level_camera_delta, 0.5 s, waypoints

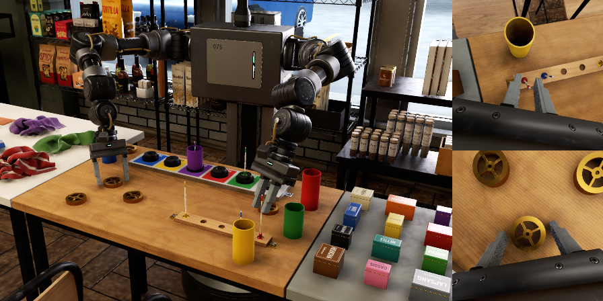R -352 651 1330, 14 93 -34, -92 0 -39, 74. L 89 565 1011, -33 91 -26, -62 0 78, 22. Base. Camera 669, 0 38 92, 100 -1 0

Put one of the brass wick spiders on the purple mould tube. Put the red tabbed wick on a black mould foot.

R500500500500499499478 L500499500500500500478 B500500500
